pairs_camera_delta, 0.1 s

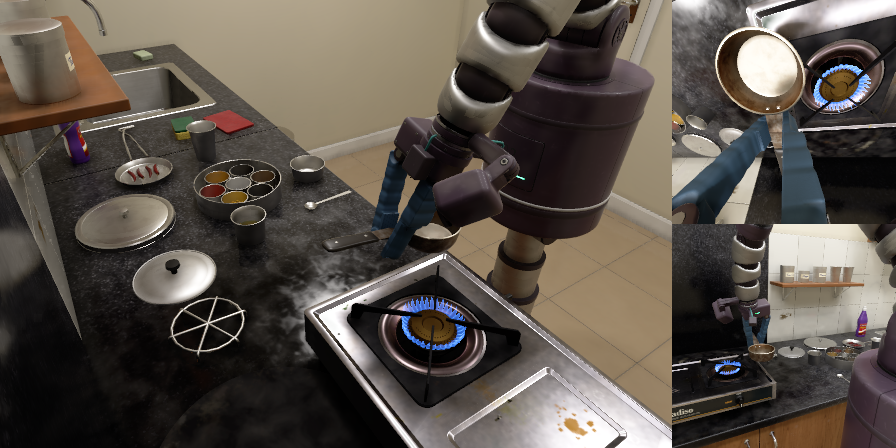R 83 35 720, -35 76 54, 47 64 -60, 16. Camera 1485, 0 -81 -59

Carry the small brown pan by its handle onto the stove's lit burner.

position x=+7 y=+19 z=-27 rotation rx=-0.3 ry=-7.3 rz=-6.1 grip=-16
